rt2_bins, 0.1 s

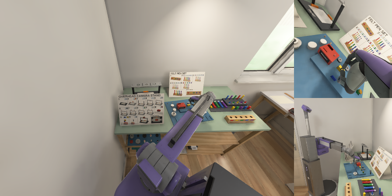R 123 -714 917, -1 0 -100, 91 -41 -1, 0, tips 18 38 104, 20 57 104, 7 33 70, -8 29 64, -17 31 56. Base. Head -49 44. Camera 9 107 1668, 48 -54 -69, -75 -66 0

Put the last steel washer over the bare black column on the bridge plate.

0 146 131 134 128 127 126 254 128 128 128 128 128 128 128 128 128 128 128 128 128 128 128 128 128 128 128 128
